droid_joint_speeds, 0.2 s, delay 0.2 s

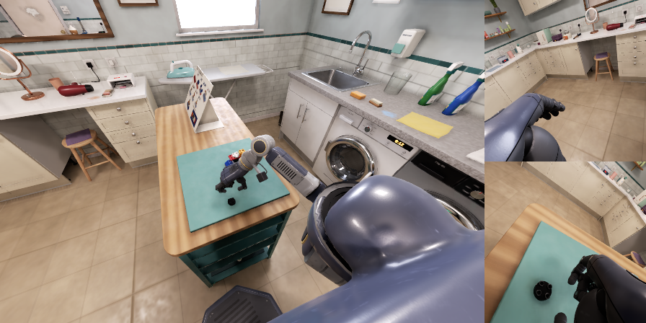R joints 69 47 -72 99 77 -86 -47, 431 -214 45, -2 1 -100, 39 92 1, 28, tips 16 17 107, 16 77 108, 6 44 74, -10 40 66, -21 39 60. L joints -37 -58 133 139 96 -89 27, 234 389 246, 35 -17 -92, -79 -58 -19, 96, tips 15 12 123, 21 -106 124, 4 -106 125, -13 -107 122, -28 -104 102. Torso joints 587. Base. Head -33 45. Camera 99 -44 591, 59 -39 -71, -55 -84 0

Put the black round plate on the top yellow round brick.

[0.09, -0.12, -0.12, 0.07, -0.05, 0.00, -0.19, 0.71, 0.000, 0.000, 0.000, 0.000, 0.000, 0.000, 0.000, 0.000, 0.000, 0.000, 0.000, 0.000, 0.000, 0.000, 0.000, 0.00, 0.00, 0.00, 0.00, 0.00, 0.00, 0.00, 0.00, 0.000, 0.000, 0.000, 0.000, 0.000, 0.000, 0.000, 0.000, 0.000, 0.000, 0.000, 0.000, 0.000, 0.000, 0.000, 0.000, 0.000, 0.000, 0.00, 0.00, 0.00]
